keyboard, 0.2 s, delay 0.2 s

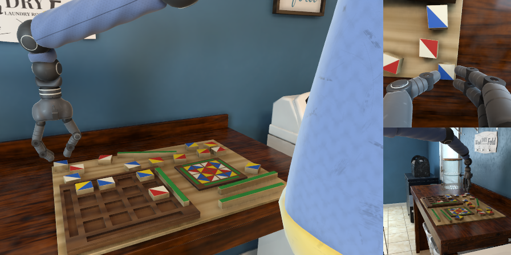R -423 343 846, 0 100 -1, -90 -1 -44, 27, tips 0 -25 176, 15 24 178, -15 24 178. Base. Camera 1310, 0 29 96, 100 -1 0

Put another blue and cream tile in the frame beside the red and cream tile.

-
